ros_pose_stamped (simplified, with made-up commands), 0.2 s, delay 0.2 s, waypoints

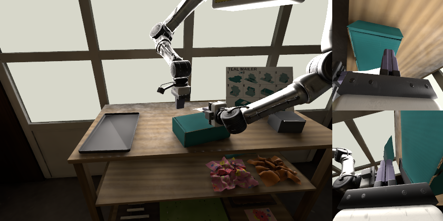R -208 26 158, 34 92 -18, -7 -17 -98, 0. L -278 135 162, 0 0 -100, 34 94 0, 0. Base. Camera -778 -388 480, 56 71 -43, 78 -63 -2
right_pose: {position: {x: -0.2081, y: 0.0263, z: 0.1579}, orientation: {x: -0.756, y: 0.136, z: -0.110, w: 0.630}}
right_gripper: {position: 0.0004}
left_pose: {position: {x: -0.2775, y: 0.1352, z: 0.1624}, orientation: {x: -0.174, y: -0.985, z: 0.001, w: 0.002}}
left_gripper: {position: 0.0000}
base: {forward: 0.0000, left: 0.0000, turn_left: 0.000}

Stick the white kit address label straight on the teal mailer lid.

right_pose: {position: {x: -0.2089, y: 0.0231, z: 0.1192}, orientation: {x: -0.755, y: 0.136, z: -0.114, w: 0.631}}
left_pose: {position: {x: -0.2774, y: 0.1359, z: 0.1619}, orientation: {x: -0.170, y: -0.985, z: 0.002, w: 0.001}}
base: {forward: 0.0000, left: 0.0001, turn_left: 0.000}
